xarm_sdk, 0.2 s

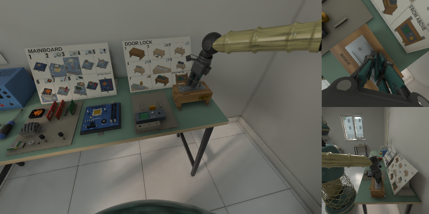R 818 -50 910, 13 23 -96, 86 -52 0, 8. Camera 132 12 1343, 73 12 -68, 16 -99 0
arm.set_servo_cartesian([818.1, -50.4, 909.7, -179.8, -15.4, 58.8])
arm.set_gripper_position(59)

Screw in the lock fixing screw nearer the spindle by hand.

arm.set_servo_cartesian([822.5, -54.7, 908.5, -179.8, -14.6, 34.7])
arm.set_gripper_position(0)
